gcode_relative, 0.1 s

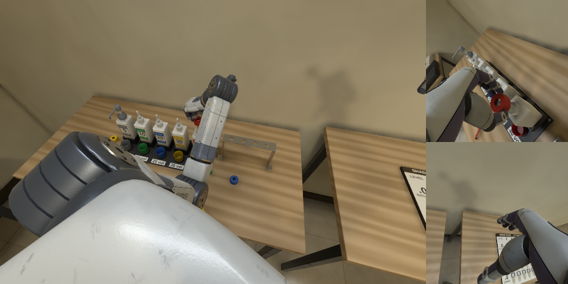R 624 -26 573, 0 0 -100, 100 0 0, 96, tips 15 -12 123, 21 106 124, 4 106 125, -13 107 122, -28 104 102. L 445 461 239, -1 2 -100, 22 -98 -2, 30, tips 15 -24 124, 24 -68 125, 6 -70 125, -10 -42 56, -22 -42 51. Base. Head 44 52. Camera 104 52 774, 44 42 -79, 69 -72 0

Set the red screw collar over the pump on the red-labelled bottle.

T2 G91 G1 X-0.5 Y-0.1 Z-11.2 A0.0 B0.0 C0.0 S15.2
